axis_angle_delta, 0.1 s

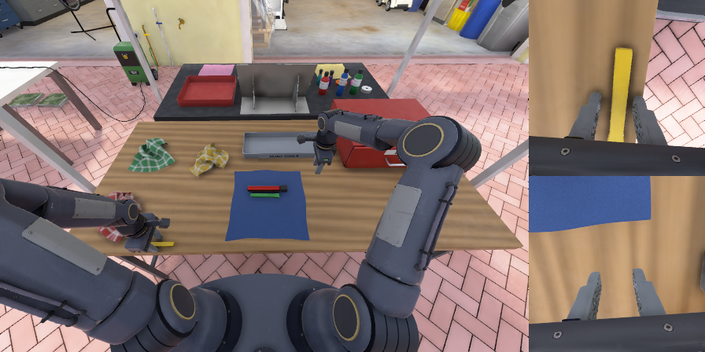R 569 -215 92, 1 0 -100, 100 0 1, 35. L 288 377 14, 0 0 -100, -100 0 0, 35. Base. Head 0 52. Camera 48 0 693, 62 0 -78, 0 -100 0

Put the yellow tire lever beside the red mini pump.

right position: 0.0 0.0 0.0
left position: 0.0 0.0 -0.1; gripper: 3.2
base: 0.0 0.0 0.0
